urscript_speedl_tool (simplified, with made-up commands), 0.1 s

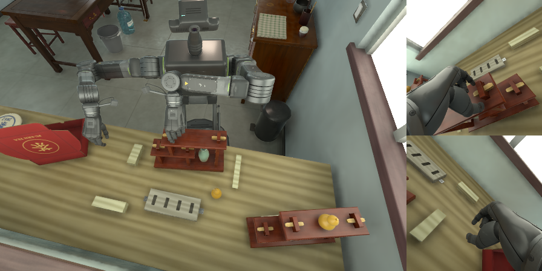R -455 780 440, 0 100 0, -6 0 -100, 13, tips 15 27 124, 15 66 125, 6 44 74, -10 40 66, -21 39 60. L -127 694 420, 1 100 -1, 3 0 100, 30, tips 15 -16 125, 15 -78 125, 7 -43 73, -10 -40 62, -22 -40 56. Base. Camera 947, -1 86 51, 100 1 0

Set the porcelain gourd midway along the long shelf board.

right: speedl(in_tool([0.000, 0.000, 0.000, 0.00, 0.00, 0.00]), a=5)
right: rq_move(221)
right: set_thumb([0.000, 0.000, 0.000])
right: set_index([0.000, 0.000, 0.000])
right: set_middle([0.000, 0.000, 0.000])
right: set_ring([0.000, 0.000, 0.000])
right: set_little([0.000, 0.000, 0.000])
left: speedl(in_tool([0.000, 0.000, 0.000, 0.00, 0.00, 0.00]), a=5)
left: rq_move(174)
left: set_thumb([0.000, 0.000, 0.000])
left: set_index([0.000, 0.000, 0.000])
left: set_middle([0.000, 0.000, 0.000])
left: set_ring([0.000, -0.002, 0.011])
left: set_little([0.000, 0.000, 0.000])
set_base([0.000, 0.000, 0.00])
